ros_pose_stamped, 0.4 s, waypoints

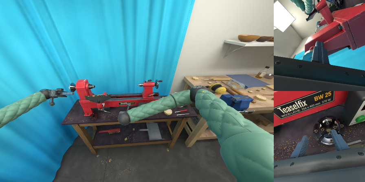R 691 25 79, 76 -9 -64, -12 -99 0, 63. L 788 482 250, -4 -100 0, 71 -3 -71, 0. Base. Head -5 36. Camera 151 -2 718, 80 -7 -60, -9 -100 0
right_pose: {position: {x: 0.6914, y: 0.0254, z: 0.0788}, orientation: {x: 0.905, y: -0.052, z: 0.422, w: 0.025}}
right_gripper: {position: 0.0626}
left_pose: {position: {x: 0.7875, y: 0.4818, z: 0.2497}, orientation: {x: 0.284, y: 0.646, z: -0.660, w: 0.258}}
left_gripper: {position: 0.0000}
base: {forward: 0.0000, left: 0.0000, turn_left: 0.000}
head: {pan: -0.086, tilt: 0.630}

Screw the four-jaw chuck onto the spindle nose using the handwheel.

right_pose: {position: {x: 0.6983, y: 0.0140, z: 0.0781}, orientation: {x: 0.879, y: -0.254, z: 0.388, w: 0.110}}
right_gripper: {position: 0.1100}
left_pose: {position: {x: 0.7876, y: 0.4819, z: 0.2496}, orientation: {x: 0.284, y: 0.646, z: -0.660, w: 0.258}}
left_gripper: {position: 0.0001}
base: {forward: 0.0001, left: 0.0000, turn_left: 0.000}
